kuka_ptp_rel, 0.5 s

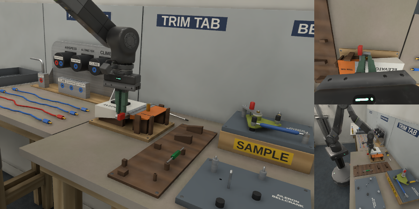R joints -43 40 87 0 53 154, 468 294 86, 0 0 -100, -93 36 0, 8. Torso joints 476. Base. Camera 570 -485 345, 2 96 -29, 100 0 8

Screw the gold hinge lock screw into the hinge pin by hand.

PTP_REL {A1 0.06, A2 -0.03, A3 -0.02, A4 0.02, A5 0.03, A6 8.08}
GRIP(22.5)
